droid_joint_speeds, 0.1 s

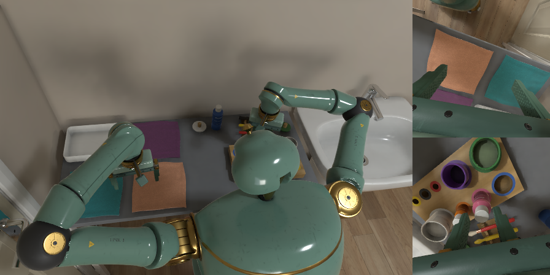R joints 128 40 -87 117 -111 119 -114, 470 -148 131, 0 0 -100, 47 88 0, 40. L joints 31 128 13 134 164 -98 70, 360 313 181, 0 0 -100, 0 100 0, 110. Torso joints 138. Base. Camera -128 279 996, 58 -21 -79, -27 -96 6

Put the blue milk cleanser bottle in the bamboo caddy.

[0.22, -0.11, 0.02, -0.25, 0.10, 0.18, -0.20, 0.64, 0.00, 0.00, 0.00, 0.00, 0.00, 0.00, 0.00, 0.00, 0.000, 0.000, 0.000, 0.00]
